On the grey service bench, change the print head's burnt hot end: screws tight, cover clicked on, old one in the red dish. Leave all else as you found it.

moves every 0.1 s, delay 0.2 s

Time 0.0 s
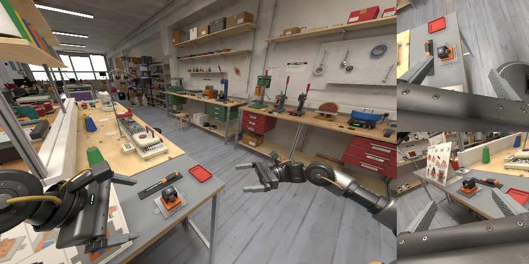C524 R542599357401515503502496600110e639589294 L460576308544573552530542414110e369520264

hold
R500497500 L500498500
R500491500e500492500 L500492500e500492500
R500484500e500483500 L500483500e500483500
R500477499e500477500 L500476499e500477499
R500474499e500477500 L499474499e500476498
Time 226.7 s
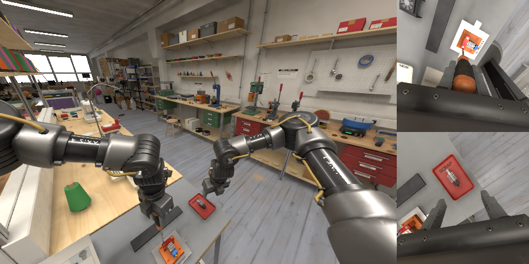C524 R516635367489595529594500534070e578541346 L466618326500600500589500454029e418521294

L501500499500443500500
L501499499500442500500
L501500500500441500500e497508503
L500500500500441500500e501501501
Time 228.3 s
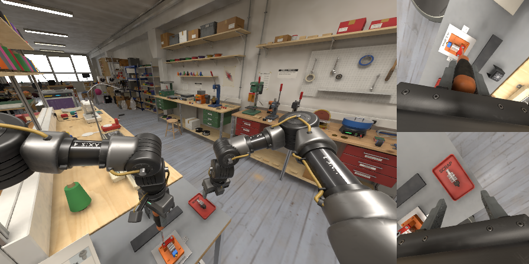C524 R516635367489595529594500534070e578541346 L466618326500600500414500551029e416528297

L500503499500556500500
L500502499500557500500
L500502500500558500500
L500502500500558500500
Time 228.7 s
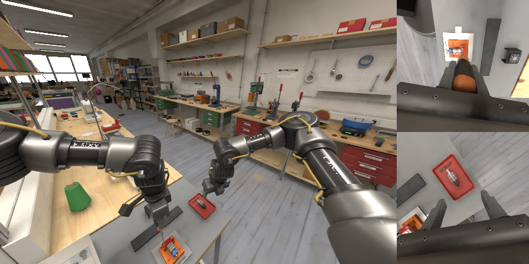C524 R516635367489595529594500534070e578541346 L466619326500600500458500591029e416527297

L500502499500559500500e508489497
L500502499500558500500
L500502499500558500500
L499502500500558500500e510488496
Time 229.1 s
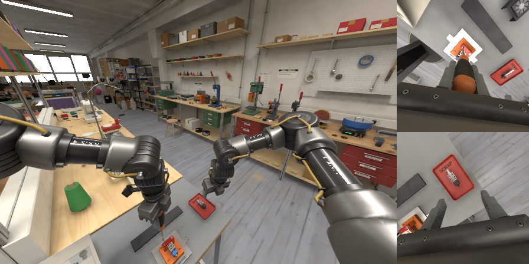C524 R516635367489595529594500534070e578541346 L466619326500600500539500592029e418523295

L499502500500558500500
L500502499500559501500
L500502499500559501500
L499502500500559500500
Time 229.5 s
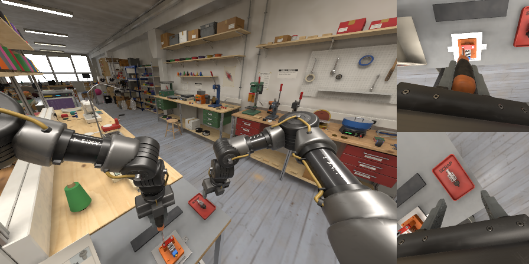C524 R516635367489595529594500534070e578542346 L466619326501600500594499534029e421518293

L499502500500558500500
L499502500500558500500e506496498
L499502500500559500500
L499502500500559500500e501501501
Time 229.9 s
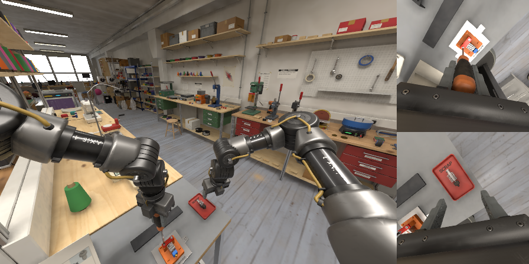C524 R516635367489595529594500534070e578542346 L466619326500600500589500454029e425514292

L500502500500558501500e501502502
L500502500500558500500e500503502
L499502500500559500500
L500502500500558500500e502500500
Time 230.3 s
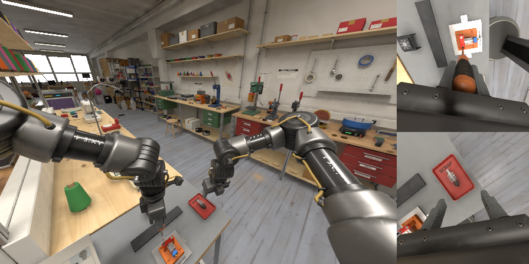C524 R516635367489595529594500534070e578541346 L466619326500600500526500403029e425513291

L500502500500559500500e499504502
L500502501500555500500
L499502501499536500500
L500502500500515500500
